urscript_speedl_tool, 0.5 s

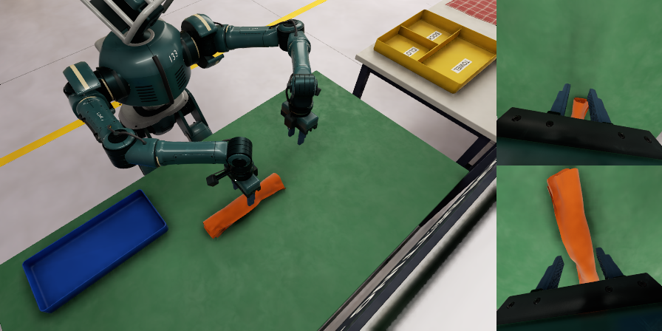R -32 812 455, 1 100 -1, -61 1 80, 62. L 138 759 633, 2 100 0, 61 -1 -79, 34. Base. Camera 1755, -2 82 57, 100 2 0

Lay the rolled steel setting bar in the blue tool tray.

speedl(in_tool([-0.010, 0.007, 0.007, -0.01, 0.01, 0.00]), a=5) # right
rq_move(112) # right
speedl(in_tool([0.002, -0.005, -0.004, 0.01, 0.00, 0.00]), a=5) # left
rq_move(176) # left
set_base([0.000, 0.000, 0.000])
